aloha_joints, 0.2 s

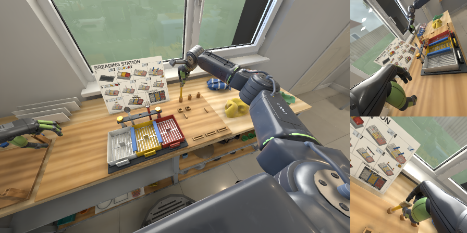R joints 83 38 -76 63 65 -63 29, 682 -290 969, -1 1 -100, 100 -4 -1, 6, tips 15 32 123, 16 62 124, 7 43 72, -10 40 64, -21 39 58. L joints 65 79 -65 95 123 -54 -52, 481 338 980, 14 -20 -97, -56 79 -25, 41, tips 15 -19 124, 24 -75 125, 6 -75 125, -10 -40 66, -21 -39 59. Torso joints 407. Base. Camera 97 -27 1374, 62 -23 -75, -35 -94 0
[1.140, 1.373, -1.131, 1.663, 2.148, -0.938, -0.902, 0.43, 0.015, -0.019, 0.124, 0.024, -0.075, 0.125, 0.006, -0.075, 0.125, -0.010, -0.040, 0.066, -0.021, -0.039, 0.059, 1.451, 0.668, -1.328, 1.091, 1.126, -1.097, 0.506, 0.06, 0.015, 0.032, 0.123, 0.016, 0.062, 0.124, 0.007, 0.043, 0.072, -0.010, 0.040, 0.064, -0.021, 0.039, 0.058, 0.407, 0.000, 0.000, 0.000]

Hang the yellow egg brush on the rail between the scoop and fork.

[1.140, 1.373, -1.131, 1.663, 2.148, -0.938, -0.902, 0.43, 0.015, -0.019, 0.124, 0.024, -0.075, 0.125, 0.006, -0.075, 0.125, -0.010, -0.040, 0.065, -0.021, -0.039, 0.059, 1.444, 0.668, -1.329, 1.091, 1.123, -1.090, 0.509, 0.10, 0.014, 0.029, 0.124, 0.015, 0.066, 0.125, 0.006, 0.043, 0.073, -0.010, 0.040, 0.065, -0.021, 0.039, 0.059, 0.407, 0.000, 0.000, 0.000]
